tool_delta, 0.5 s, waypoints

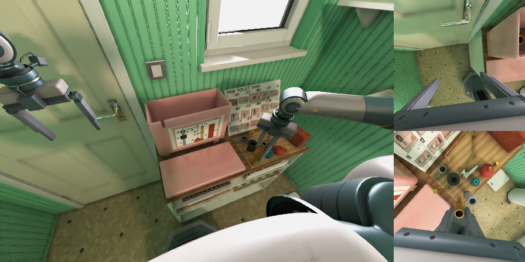R 315 516 363, 0 100 0, 83 0 -55, 33. L -417 334 301, 0 100 0, 94 0 34, 128. Base. Head -20 48. Camera 1469, 0 75 67, 100 0 0

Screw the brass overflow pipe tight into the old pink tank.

R500500482500500500468 L500499500 B500500500
